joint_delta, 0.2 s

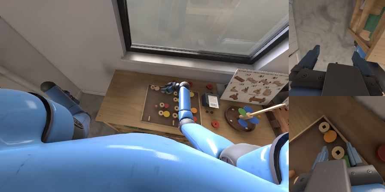R joints 2 20 69 38 -69 -68, 633 -106 867, 36 57 -74, 85 -53 0, 53. L joints 60 27 77 0 -104 -60, 341 659 917, 0 0 -100, 0 -100 0, 94. Torso joints 742. Base. Camera 95 10 1650, 47 7 -88, 15 -99 0

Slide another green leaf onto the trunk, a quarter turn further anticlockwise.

R500500498500502500500 L500501499500500500500 B500500500
